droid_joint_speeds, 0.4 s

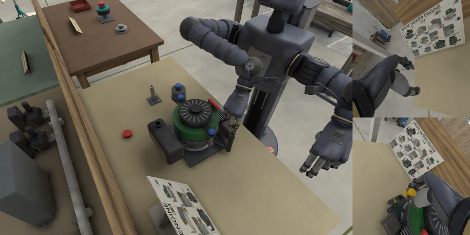R joints 114 -2 -94 99 72 -75 84, 450 168 977, 6 1 -100, 92 38 6, 8, tips 16 35 124, 24 60 125, 6 58 125, -10 43 56, -22 41 51. L joints 108 82 -72 110 79 -96 41, 460 440 1072, 0 0 -100, -96 -29 0, 63, tips 15 -8 124, 24 -85 125, 6 -85 125, -10 -40 66, -21 -39 60. Torso joints 570. Base. Camera 932 450 1639, -37 -53 -76, -78 62 -4

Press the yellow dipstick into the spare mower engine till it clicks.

[-0.38, -0.01, 0.04, 0.07, -0.38, -0.16, 0.05, 1.00, -0.002, -0.002, 0.002, 0.000, 0.000, 0.000, 0.001, 0.003, 0.003, 0.000, 0.000, 0.000, 0.000, 0.000, 0.000, 0.00, 0.00, 0.00, 0.00, 0.00, 0.00, 0.00, 0.35, 0.000, 0.000, 0.000, 0.000, 0.000, 0.000, 0.000, 0.000, 0.000, 0.000, 0.000, 0.000, 0.000, 0.000, 0.000, -0.002, 0.000, 0.000, 0.000]
